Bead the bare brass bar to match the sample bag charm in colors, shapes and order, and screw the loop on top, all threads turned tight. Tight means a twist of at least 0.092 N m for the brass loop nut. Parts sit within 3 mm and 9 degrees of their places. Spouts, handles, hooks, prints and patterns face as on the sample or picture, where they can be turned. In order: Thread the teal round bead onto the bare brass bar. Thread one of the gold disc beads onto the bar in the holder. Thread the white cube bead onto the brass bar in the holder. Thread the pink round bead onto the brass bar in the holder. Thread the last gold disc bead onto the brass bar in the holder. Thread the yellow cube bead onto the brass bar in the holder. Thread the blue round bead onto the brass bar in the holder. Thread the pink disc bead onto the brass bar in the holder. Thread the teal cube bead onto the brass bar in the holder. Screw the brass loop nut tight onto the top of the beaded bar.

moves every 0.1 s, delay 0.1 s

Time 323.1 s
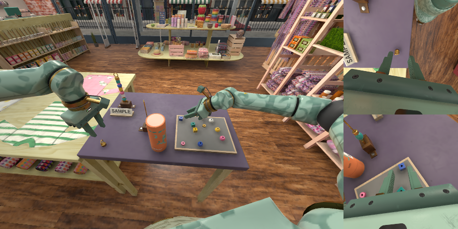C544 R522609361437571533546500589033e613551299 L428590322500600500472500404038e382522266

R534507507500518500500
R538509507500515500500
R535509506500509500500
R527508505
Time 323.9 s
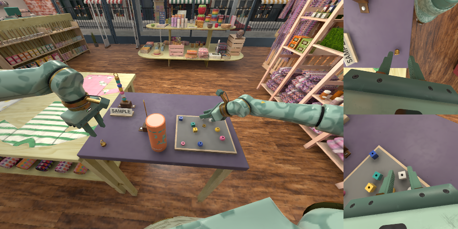C544 R542614365447571547566500575033e620551291 L428590322500600500472500404038e382522266

hold
hold
R499500500
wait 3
R500506499
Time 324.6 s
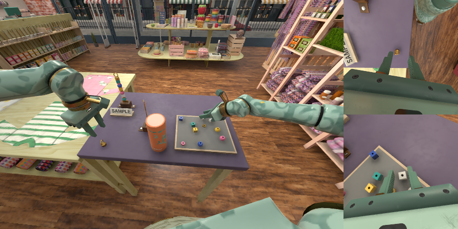C544 R542614365447571547566500575033e620551292 L428590322500600500472500404038e382522266

R500512500500499500500
R499513500
R500511500500499500500
R500507500
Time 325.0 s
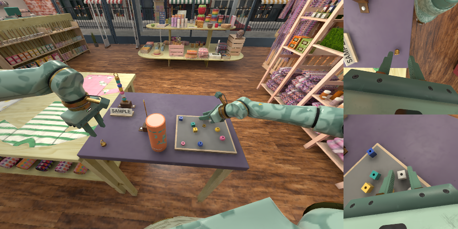C544 R541618365447571546566500576033e619553292 L428590322500600500472500404038e382522266

R500503500
hold
hold
R500500500500500500482
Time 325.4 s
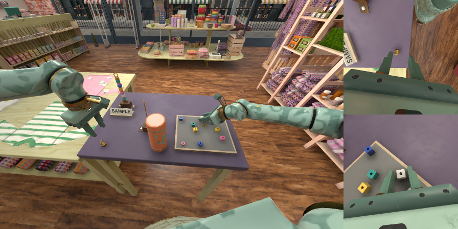C544 R541620366446571546565500576033e618554293 L428590322500600500472500404038e382522266

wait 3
R500499499500500500495
hold
hold
R500486500e502492500
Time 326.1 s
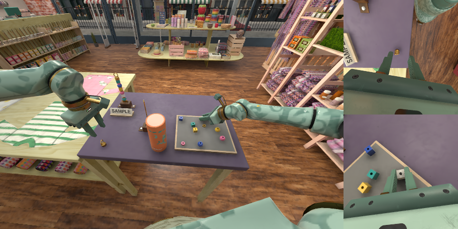C544 R541620366446571546565500576019e618554293 L428590322500600500472500404038e382522266

R498472499500499500500e504486499
R491461497500495500500
R483457495500490500500
R477463493500485500500
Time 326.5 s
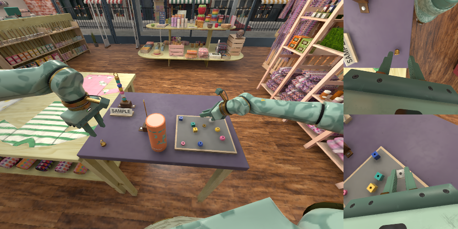C544 R539608365444571544562500579019e619548293 L428590322500600500472500404038e382522266

R473473492500482500500
R471479492500481500500
R470482492500481500500
R470482491500480501500
